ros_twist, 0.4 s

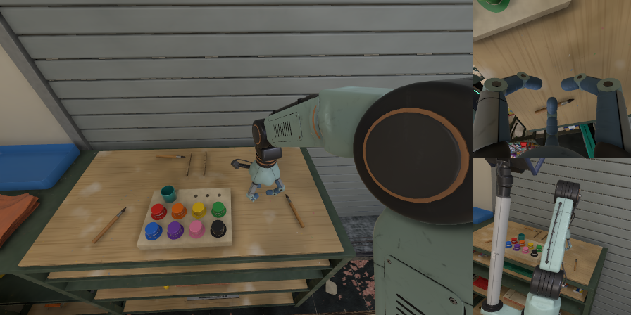R 454 105 84, 0 0 -100, 69 -72 0, 33, tips 0 -26 133, 21 12 132, -20 12 132. Base. Camera 63 206 622, 73 -3 -69, -5 -100 0

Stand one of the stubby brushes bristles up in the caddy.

twist: {linear: {x: -0.010, y: -0.158, z: -0.040}, angular: {x: 0.00, y: 0.00, z: -0.82}}
gripper: {position: 0.032}
thumb: {thumb_x: 0.000, thumb_y: 0.000, thumb_z: 0.000}
index: {index_x: 0.000, index_y: -0.001, index_z: 0.002}
middle: {middle_x: 0.000, middle_y: 0.000, middle_z: 0.000}
cmd_vel: {linear: {x: 0.000, y: 0.000}, angular: {z: 0.000}}
